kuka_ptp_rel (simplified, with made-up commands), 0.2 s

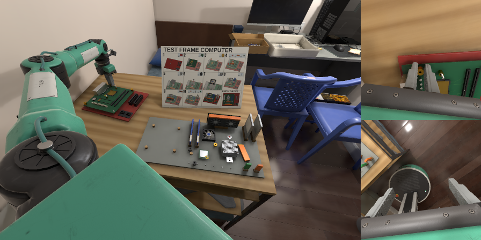R joints 113 56 -91 124 -70 97 -111, 442 -235 284, 0 0 -100, 0 -100 0, 110. L joints 75 77 -88 40 97 -80 -30, 457 874 45, 0 0 -100, 13 -99 0, 13. Torso joints 606. Base. Head 40 47. Camera 115 53 576, 52 44 -73, 64 -77 0

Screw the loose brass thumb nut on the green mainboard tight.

L: PTP_REL {A1 -0.48, A2 0.03, A3 0.81, A4 0.20, A5 -0.41, A6 -0.11, A7 -11.34}
L: GRIP(10.2)
